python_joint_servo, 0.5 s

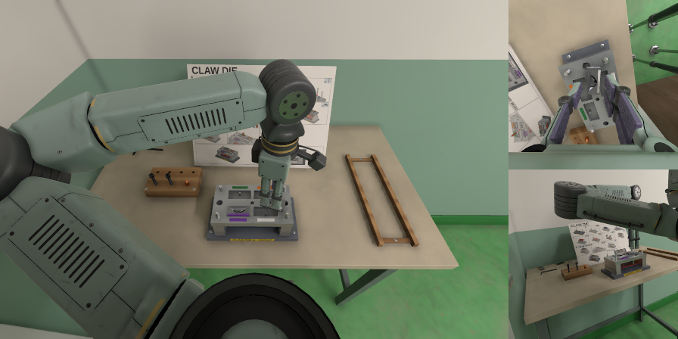R joints -64 105 68 137 64 93 32, 523 -43 133, 0 0 -100, -95 30 0, 38. Torso joints 618. Base. Head 0 49. Camera 234 0 545, 66 0 -76, 0 -100 0
arm.servo_j([-1.124, 1.835, 1.193, 2.383, 1.117, 1.627, 0.559])
arm.gripper.move(0.038)
torso.move(0.618)
base.move(0.000, 0.000, 0.000)
head.move(0.001, 0.856)

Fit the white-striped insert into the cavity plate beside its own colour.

arm.servo_j([-1.121, 1.830, 1.198, 2.384, 1.123, 1.627, 0.573])
